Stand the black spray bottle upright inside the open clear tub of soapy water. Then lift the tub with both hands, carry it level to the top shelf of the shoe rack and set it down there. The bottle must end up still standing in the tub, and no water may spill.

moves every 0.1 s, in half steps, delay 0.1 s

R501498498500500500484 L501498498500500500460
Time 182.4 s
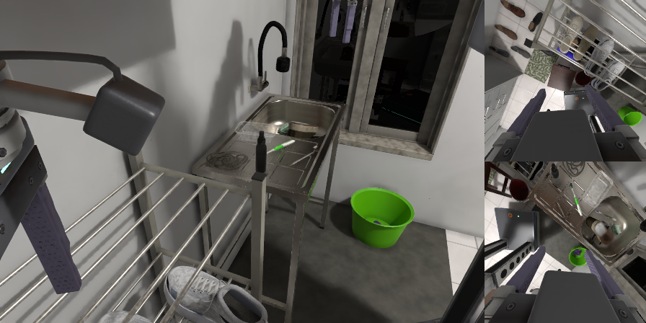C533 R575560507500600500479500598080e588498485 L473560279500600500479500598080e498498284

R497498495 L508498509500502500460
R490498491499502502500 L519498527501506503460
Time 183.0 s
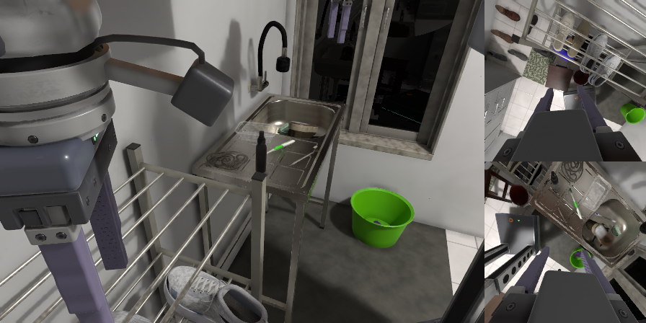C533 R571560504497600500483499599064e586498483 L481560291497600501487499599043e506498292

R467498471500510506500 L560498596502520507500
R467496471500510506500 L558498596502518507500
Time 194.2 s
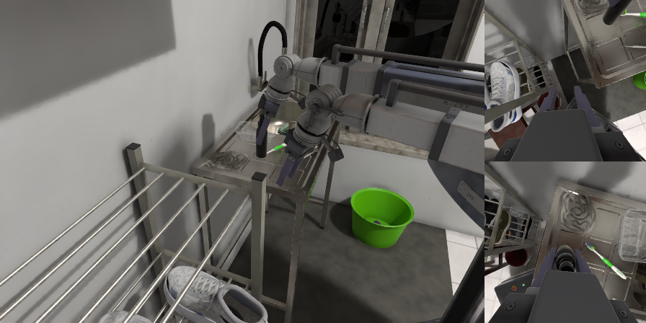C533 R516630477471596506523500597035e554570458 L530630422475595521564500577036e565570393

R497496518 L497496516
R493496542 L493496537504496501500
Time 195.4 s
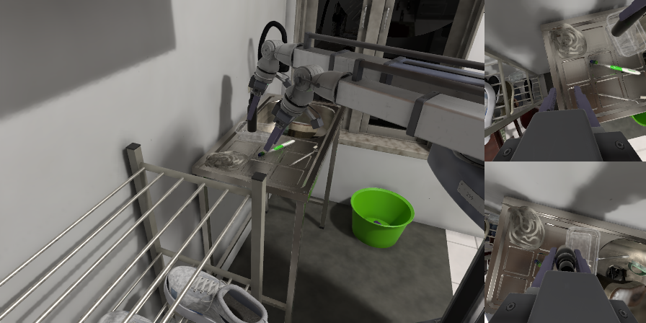C533 R509630524471595507525501597035e544570499 L523627465466591525551496586036e560570428

R493496556 L491492550506496502500
R496494532 L495494530504498501500
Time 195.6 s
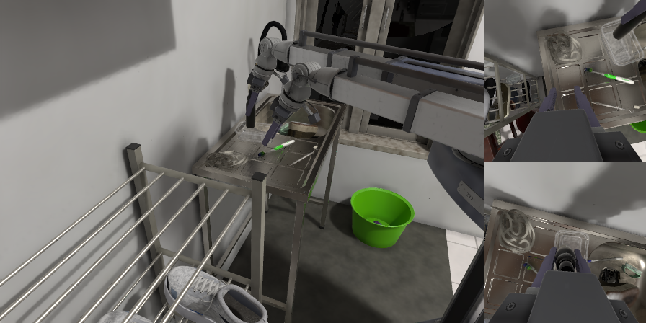C533 R507631532471595507525500597035e542570507 L522627472464590525549495587036e560570435

R498494512 L496494511
hold
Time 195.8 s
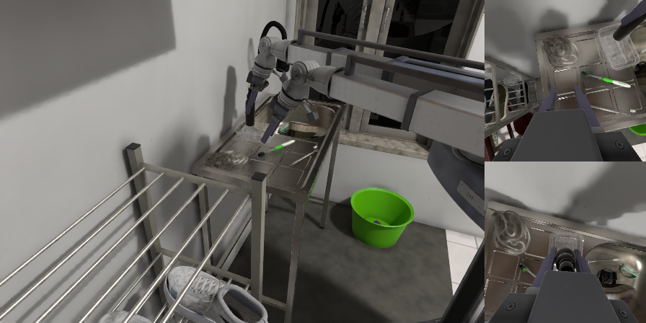C533 R507630535471595507525500597035e542570511 L521627475464590526549494587036e559570438

hold
R501496498
hold
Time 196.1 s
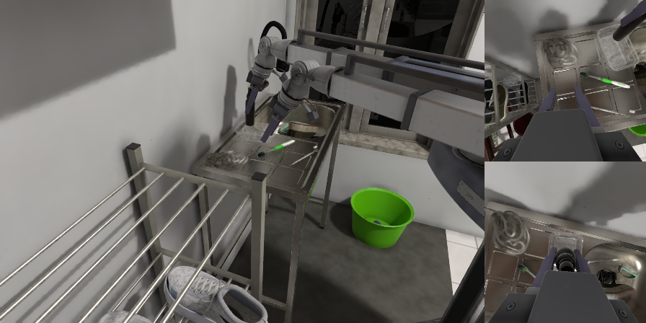C533 R507630535471595507525500597035e542570511 L521627475464590526549494587036e559570439

hold
L501498498
R501506498e499510502 L501508498e499510502
R501522498e499528502 L501524498e499528502
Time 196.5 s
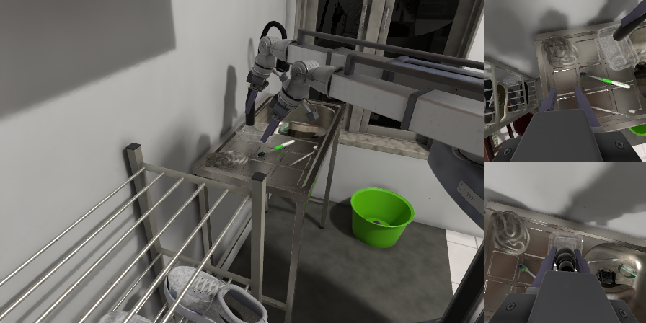C533 R507630535471595507525500597035e542570511 L521627475464590526549494587036e559570439

R501540498e497542501 L501542498e499542504
R498550499e495548503 L501550498e496548505
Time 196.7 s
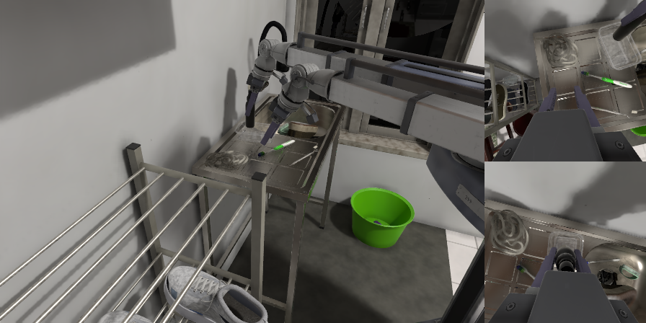C533 R507634535471595507525500597035e542572511 L521630475464590526549494587036e559572439

R499550497e495548503 L501550498e497548503
R501542498e500546500 L501542498e500546500
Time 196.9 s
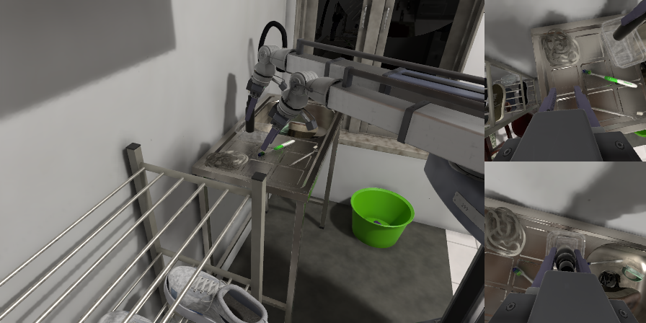C533 R507639535472596507525500597035e541577511 L521635475464590526549494587036e559577439

R503526499e502530501 L501526498e502530501
hold
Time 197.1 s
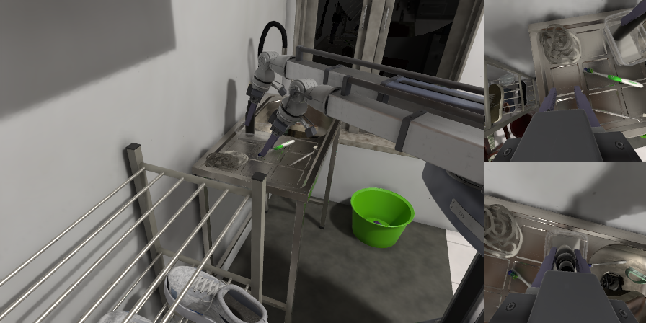C533 R507644535471596507525500597035e541582511 L521640475464590526549494587036e559582439

R501496498500502500506
hold
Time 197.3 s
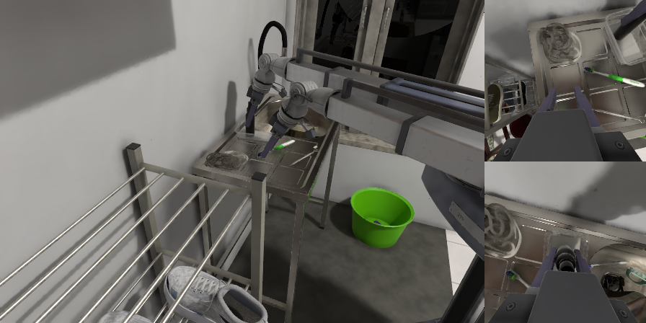C533 R507644535471595507525500597035e542584511 L521640475464589526549494587036e559584439

hold
hold
